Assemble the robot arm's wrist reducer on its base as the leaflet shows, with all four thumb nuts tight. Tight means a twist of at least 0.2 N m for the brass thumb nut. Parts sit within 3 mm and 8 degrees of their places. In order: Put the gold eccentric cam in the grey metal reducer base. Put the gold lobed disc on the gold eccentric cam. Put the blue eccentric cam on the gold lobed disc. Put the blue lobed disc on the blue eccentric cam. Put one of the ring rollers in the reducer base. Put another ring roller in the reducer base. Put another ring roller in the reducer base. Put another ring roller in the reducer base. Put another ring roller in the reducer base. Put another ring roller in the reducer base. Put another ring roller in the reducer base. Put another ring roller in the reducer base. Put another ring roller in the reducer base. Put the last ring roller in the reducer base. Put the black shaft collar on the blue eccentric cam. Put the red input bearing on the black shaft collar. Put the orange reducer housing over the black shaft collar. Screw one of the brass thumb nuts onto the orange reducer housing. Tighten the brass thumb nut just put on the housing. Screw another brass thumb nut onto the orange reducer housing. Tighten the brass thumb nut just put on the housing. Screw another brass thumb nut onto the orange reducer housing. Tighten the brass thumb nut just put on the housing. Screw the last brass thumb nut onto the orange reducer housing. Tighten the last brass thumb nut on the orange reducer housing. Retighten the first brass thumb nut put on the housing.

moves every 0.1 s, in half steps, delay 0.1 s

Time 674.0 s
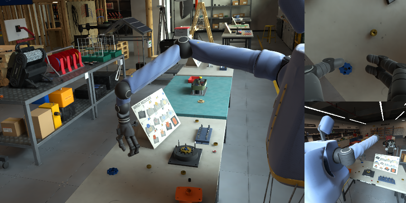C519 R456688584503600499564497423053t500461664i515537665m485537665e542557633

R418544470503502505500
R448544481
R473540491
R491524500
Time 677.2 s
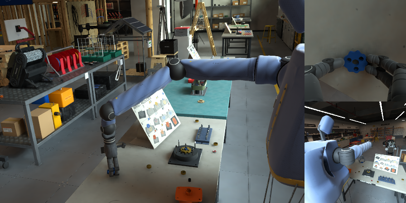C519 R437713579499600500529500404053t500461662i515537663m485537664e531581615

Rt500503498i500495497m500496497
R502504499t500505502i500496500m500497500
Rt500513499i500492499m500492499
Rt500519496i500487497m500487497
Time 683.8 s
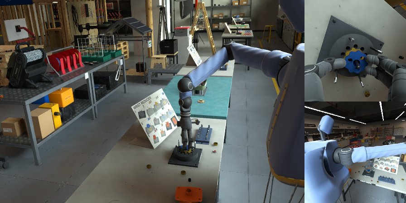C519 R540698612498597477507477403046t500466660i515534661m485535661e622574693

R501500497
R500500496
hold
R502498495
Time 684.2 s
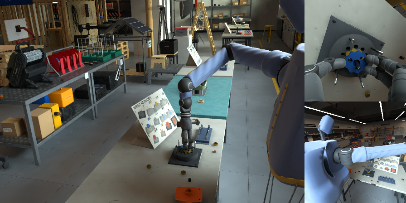C519 R540698612498597477507477403046t500466660i515534661m485535661e622574693

R502498495502500499500
R502498495506500499500
R499498494512500496500e470488493
R499496494516500496500
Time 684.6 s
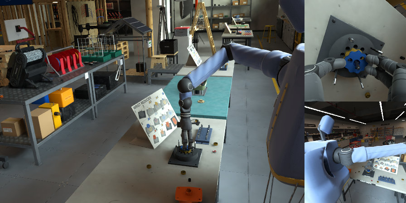C519 R540699612498597478507478403046t500466660i515534661m485535661e620574693

R499496494518500495500
R502498495515500495500
R501498497510500497500
hold
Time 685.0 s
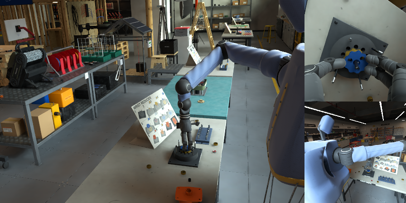C519 R540699611501599489506489401046t500466660i515534661m485535661e610571690

hold
hold
hold
R503498496
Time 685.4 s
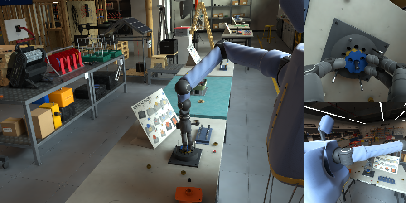C519 R540699612501600491506491401046t500466660i515534661m485535661e609571689

hold
hold
hold
R501500497
R501502497t500513494i500490497m500489497
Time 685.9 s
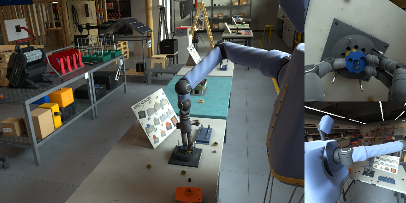C519 R541699611502600491506491401046t500466660i515534661m485535661e609571689

R501502497t500505498i500496499m500496499
Rt500499501i500501501m500501501
Rt500498503i500502503m500502503
hold
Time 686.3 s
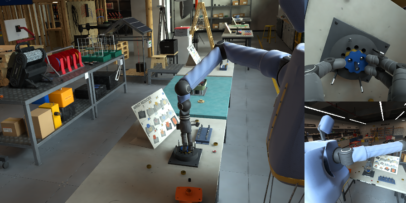C519 R541700611502600491506491401046t500466660i515534662m485535662e609571689

hold
Ri500500501m500500501
R502494499i500500501
R502486499
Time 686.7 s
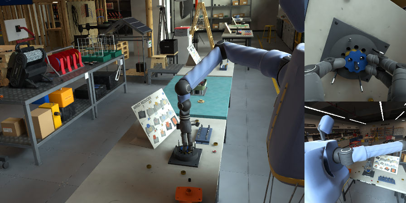C519 R541700611502600491506491401050t500464662i515536664m485537664e609571689

R501476497
R503468496t500498500
R503468496i500501500m500501500e507482501
R501472497t500498500
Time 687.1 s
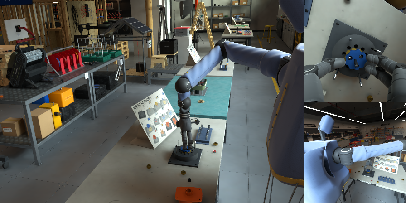C519 R540697612501600491506491401050t500464663i515537665m485537665e610569689

R501472497
R501470497
R501474497
R501482497
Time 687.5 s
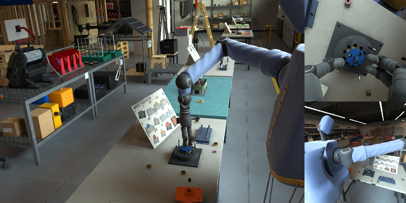C519 R541690612501600491506491401053t500462663i515537665m485537665e611566690

hold
Rt500499500
hold
hold
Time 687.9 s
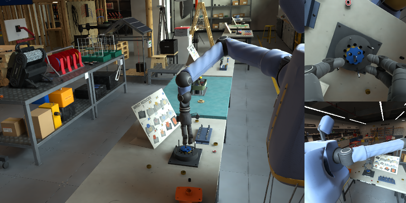C519 R541688612502600491506491401054t500461663i515537665m485537665e611565690

Rt500498502i500503501m500503502
Rt500486510i500514509m500512509
Rt500467515i500533514m500533514
Rt500460512i500545511m500545511
Rt500466505i500538504m500539504
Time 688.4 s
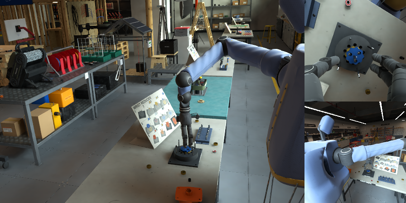C519 R541688612502600491506491401084t500446673i515553674m485552674e611565690

Rt500481500
Rt500491498
Rt500494498
hold
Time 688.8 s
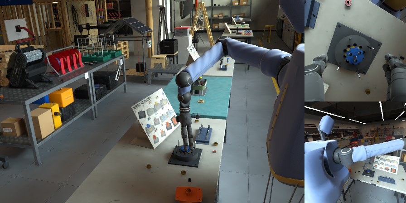C519 R541688612502600491506491401152t500412678i515591678m485591678e611565690

R501494497t500507499i500491500m500491500
R501490497t500512500i500488500m500488500
R502488499t500511500i500489500m500489500
R502488499500498500500t500509499i500490499m500490499
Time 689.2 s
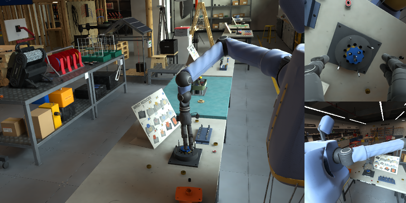C519 R541687612502600491506491401140t500418677i515580679m485581679e611565690

R503486501t500507500i500490500m500489500
R504484503499496498500t500507500i500490500m500489500
R504484504497496499500t500506500i500489500m500488500
R506484508497494499500t500506500i500489500m500489500
